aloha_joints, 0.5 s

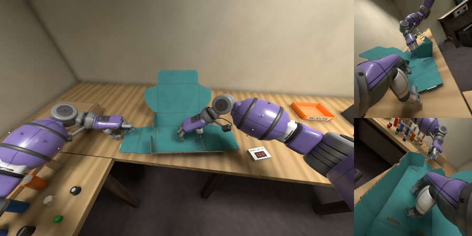R joints 81 40 -68 95 90 -62 -45, 471 -60 17, 0 1 -100, 1 100 1, 46, tips 15 16 124, 21 78 125, 4 78 125, -12 77 121. L joints 49 49 -21 85 107 -75 -74, 479 230 32, 7 -34 -94, -19 92 -35, 23, tips 17 -21 105, 16 -75 108, 6 -43 74, -10 -40 66. Torso joints 440. Base. Head 0 46. Camera 161 0 474, 70 0 -72, 0 -100 0
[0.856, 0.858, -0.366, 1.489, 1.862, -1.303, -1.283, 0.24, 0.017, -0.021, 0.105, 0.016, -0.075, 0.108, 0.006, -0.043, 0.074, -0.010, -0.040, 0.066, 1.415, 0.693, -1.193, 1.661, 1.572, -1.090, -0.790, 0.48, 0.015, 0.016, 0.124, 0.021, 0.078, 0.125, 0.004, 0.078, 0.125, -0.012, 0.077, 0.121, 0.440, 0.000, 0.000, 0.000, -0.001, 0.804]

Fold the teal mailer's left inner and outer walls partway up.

[0.907, 0.848, -0.470, 1.506, 1.687, -1.287, -1.198, 0.26, 0.017, -0.019, 0.106, 0.016, -0.076, 0.108, 0.006, -0.043, 0.074, -0.010, -0.040, 0.065, 1.391, 0.686, -1.198, 1.631, 1.578, -1.073, -0.834, 0.32, 0.008, 0.024, 0.123, 0.021, 0.077, 0.126, 0.004, 0.076, 0.125, -0.012, 0.077, 0.121, 0.439, 0.000, 0.000, 0.001, 0.000, 0.804]
